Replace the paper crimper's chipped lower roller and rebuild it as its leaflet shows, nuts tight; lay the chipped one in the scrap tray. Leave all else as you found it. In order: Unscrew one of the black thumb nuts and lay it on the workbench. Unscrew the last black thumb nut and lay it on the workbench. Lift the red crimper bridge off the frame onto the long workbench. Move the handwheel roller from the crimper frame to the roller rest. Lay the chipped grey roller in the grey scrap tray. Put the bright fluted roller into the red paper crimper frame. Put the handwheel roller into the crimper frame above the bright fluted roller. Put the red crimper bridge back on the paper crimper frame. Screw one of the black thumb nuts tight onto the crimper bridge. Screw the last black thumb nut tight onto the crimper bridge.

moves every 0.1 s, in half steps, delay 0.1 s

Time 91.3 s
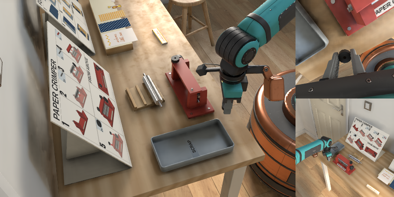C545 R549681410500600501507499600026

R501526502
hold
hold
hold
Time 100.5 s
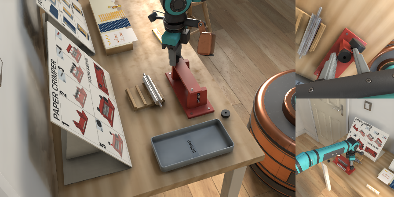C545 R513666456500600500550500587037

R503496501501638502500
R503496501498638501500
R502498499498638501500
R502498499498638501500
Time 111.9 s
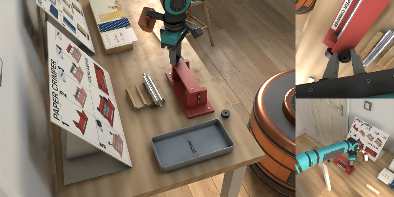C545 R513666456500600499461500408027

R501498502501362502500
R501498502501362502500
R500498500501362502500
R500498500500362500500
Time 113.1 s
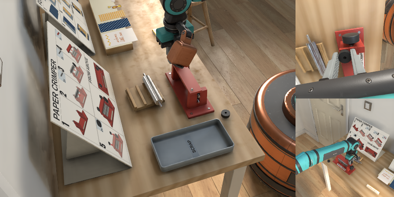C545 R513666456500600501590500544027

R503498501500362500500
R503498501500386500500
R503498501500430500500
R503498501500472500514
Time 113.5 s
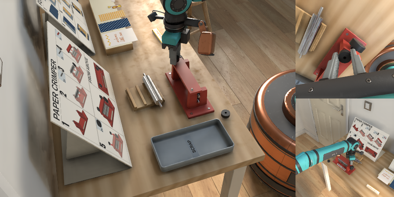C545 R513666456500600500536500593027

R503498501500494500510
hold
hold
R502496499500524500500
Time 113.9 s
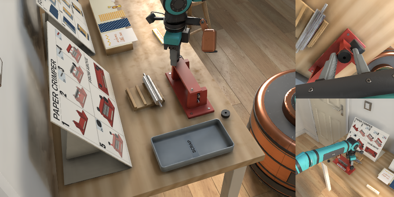C545 R513666456500600500530500596037

R502496499500566500500
R502496499500608500500
R502498499500630500500
R503498501500636500500
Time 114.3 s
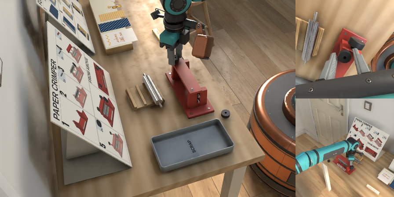C545 R513666456500600501564499577037

R503498501499638503500
R503498501499638503500
R502496499501638502500
R502498499500638500500
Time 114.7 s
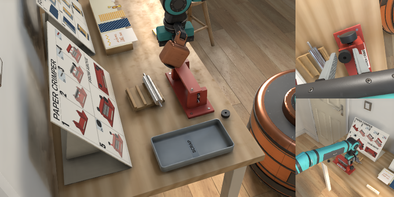C545 R513666456500600500600500506037

R502498499500638500500
R503498501498638501500
R503496501501636502500
R503496501501636502500
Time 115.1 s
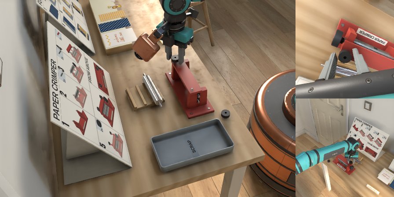C545 R513666456501600500573499432037

R502498499501636502500
R502498499500638500500
R502498499500638500500
R502496499500638500500
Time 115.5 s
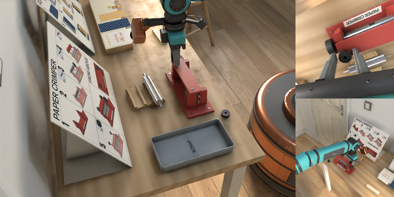C545 R513666456501600500501500400037

R502498499501636502500
R502496499501636502500
R502498499500636500500
R502498499500638500500
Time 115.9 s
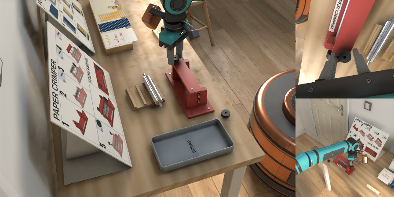C545 R513666456500600499429499430037

R503498501500638500500
R503498501502638499500
R503496501499638498500
R502498499499638498500
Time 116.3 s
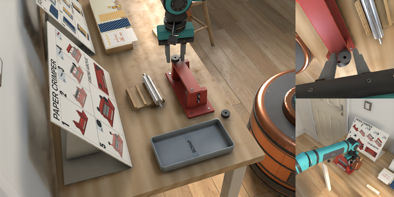C545 R513666456499600500400499503037

R502498499500636500500
R502498499500626500500
R502498499500588500500
hold
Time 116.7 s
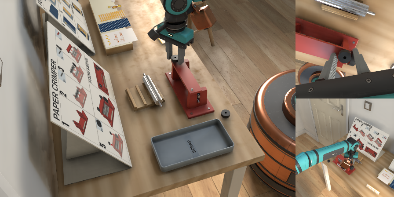C545 R513666456499600500431500573037

hold
hold
hold
R503496501500500500479
hold
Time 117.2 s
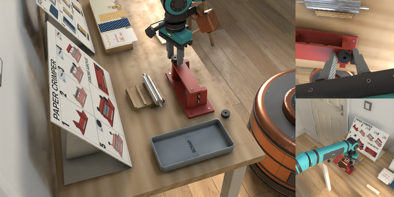C545 R513666456500600500440500580037

hold
hold
R503496501500490500500
R503496501500450500500
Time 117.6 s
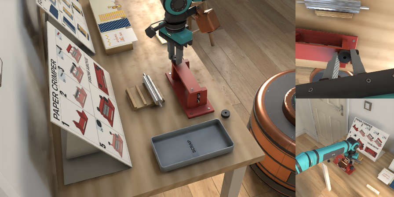C545 R513666456500600500440500580027

R503496501500408500500
R503496501500376500500
R503496501500366500500
R503496501500362500500
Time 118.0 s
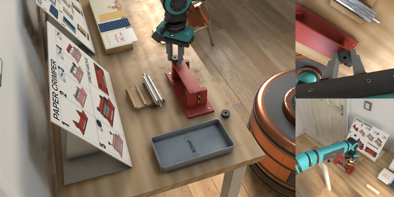C545 R513666456500600500408500540027

R503496501500362500500
R503496501500362500500
R503496501500362500500
R503496501500362500500
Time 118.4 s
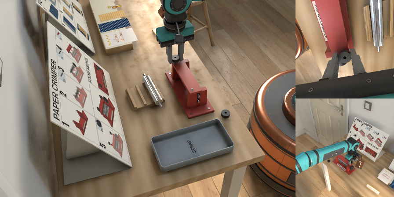C545 R513666456500600499408500461027

R503496501500362500500
R503496501500364500500
R503496501500364500500
R503496501500362500500
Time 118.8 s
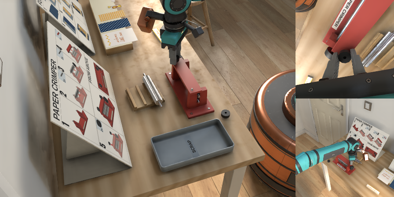C545 R513666456500600499465500406027

R503496501500362500500
R503496501500362500500
R503496501500364500500
R503496501500362500500
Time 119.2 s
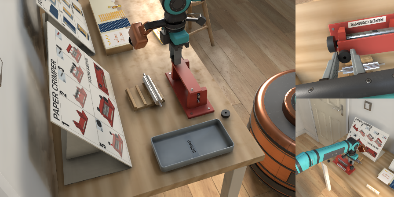C545 R513666456501600500543500410027

R503496501500362500500
R503496501500362500500
R501496502500364500500
R501496502500364500500
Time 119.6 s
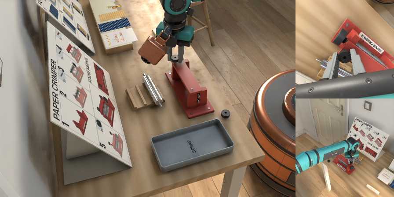C545 R513666456501600500595500469027

R503496501500362500500
R503496501500362500500
R502496499500362500500
R502496499500364500500
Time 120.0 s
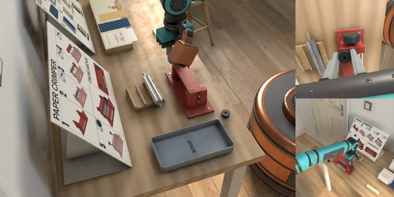C545 R513666456500600500588500548027

R502496499500364500500
R503496501500394500500
R503496501500438500515
R503496501500478500510
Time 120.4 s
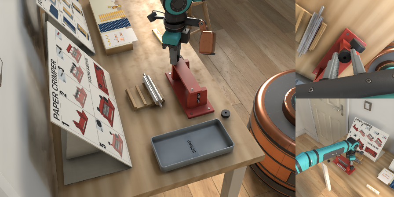C545 R513666456500600500534500594027

hold
R500498500
hold
R502498499500532500500
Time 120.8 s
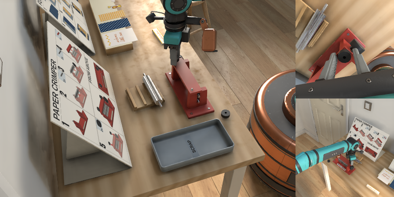C545 R513665456500600500530500596037

R502498499500576500500
R503498501500616500500
R503498501500632500500
R503498501500636500500
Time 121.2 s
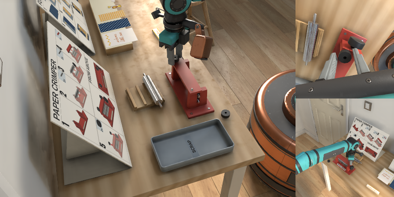C545 R513666456500600501567499574037

R503498501499638503500
R502498499499638503500
R502496499501638502500
R502496499500638500500
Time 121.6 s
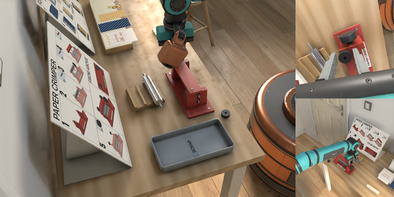C545 R513666456500600500600500502037

R502498499500638500500
R503498501498636501500
R504498500501636502500
R503496501501636502500
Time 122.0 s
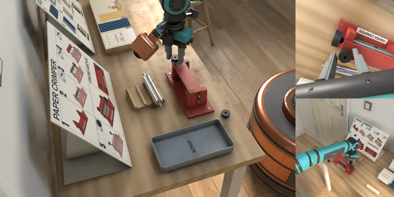C545 R513666456501600500571499429037

R502498499501638502500
R502498499500638500500
R502498499500638500500
R502496499500636500500
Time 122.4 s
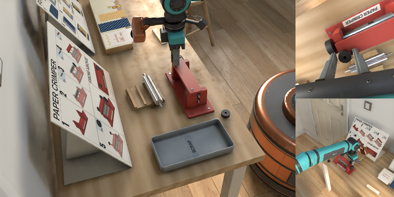C545 R513666456501600499497500400037

R502496499501636502500
R503496501500636500500
R503498501500638500500
R502498499500638500500
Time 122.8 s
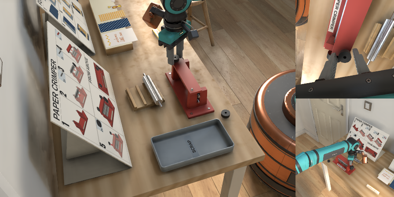C545 R513665456500600499426499433037

R502498499502638499500
R502498499502638499500
R502498499500638500500
R502498499500636500500
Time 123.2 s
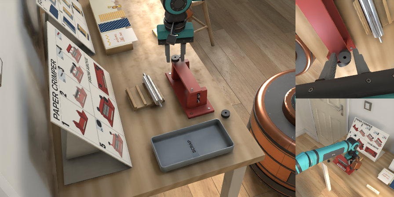C545 R513666456500600500400500508037

R502496499500636500500
R503498501499620498500
R501498502499580498500
hold
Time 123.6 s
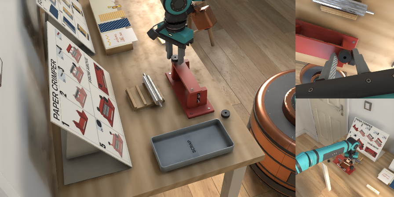C545 R513666456500600500433500574037

hold
hold
hold
R502498499501500502479
hold
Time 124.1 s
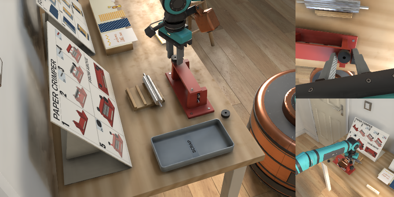C545 R513666456500600500440500580037

hold
hold
R503498501500482500500
R503496501500442500500
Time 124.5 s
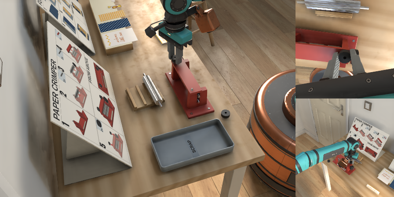C545 R513666456500600500440500580025

R503496501500400500500
R503496501500372500500
R503496501500364500500
R503496501500362500500
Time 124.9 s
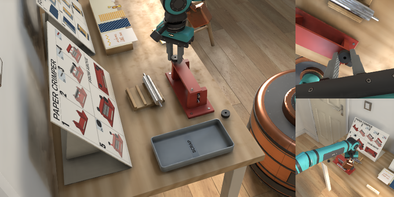C545 R513666456500600500411500545025

R503496501500362500500
R501496502500362500500
R501496502500362500500
R501496502500364500500
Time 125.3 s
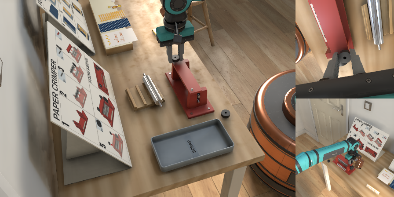C545 R513666456500600500406500466025

R501498502500364500500
R501498502500364500500
R501498502500362500500
R501498502500362500500
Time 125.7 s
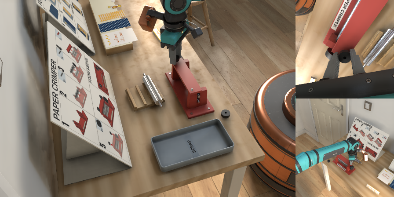C545 R513666456501600500459500409025

R501496502500362500500
R500496500500362500500
R500496500500362500500
R500496500500362500500
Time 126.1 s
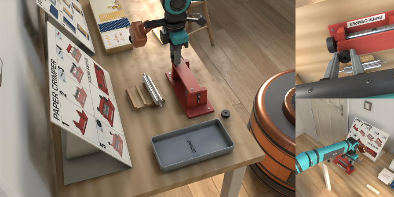C545 R513665456501600500538500407025

R500496500500364500500
R500496500500364500500
R500498500500362500500
R502496499500362500500
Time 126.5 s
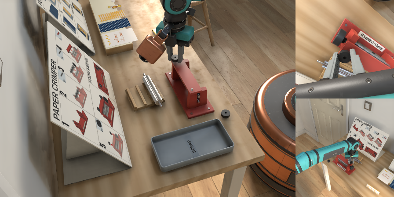C545 R513665456501600500593500463025

R502496499500362500500
R503496501500364500500
R503498501500362500500
R503498501500362500500
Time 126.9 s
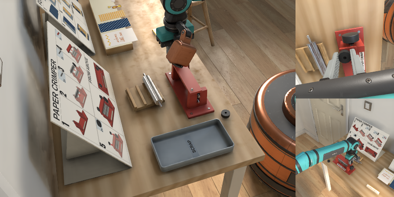C545 R513665456500600500591500542025

R502498499500368500500
R502496499502404499500
R502494499502448499500
R502490499
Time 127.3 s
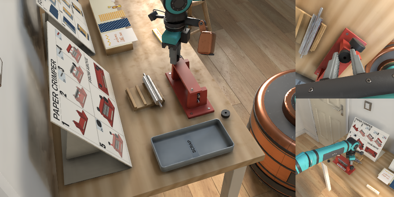C545 R513665456499600500537500593025

R503486501
R503488501
hold
hold
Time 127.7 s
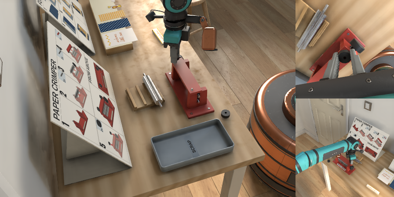C545 R513664456500600500530500596025

hold
R509480511
R519468528
R538472561
R554496589
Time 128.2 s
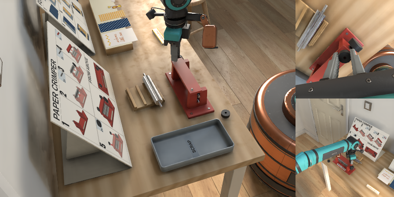C545 R514662457500600500530500595025

R564526606
R563552604
R550584577
R532606546
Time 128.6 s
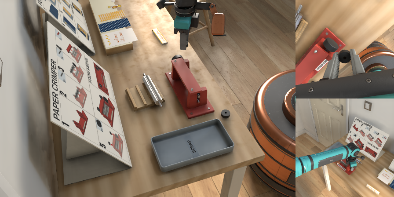C545 R523664473499600500530500596025

R515608521
R507592508
R504566502
R503546498
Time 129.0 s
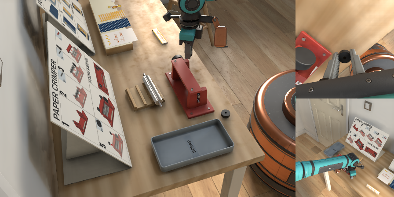C545 R527682479500600500530500595025

R502526499
hold
hold
hold
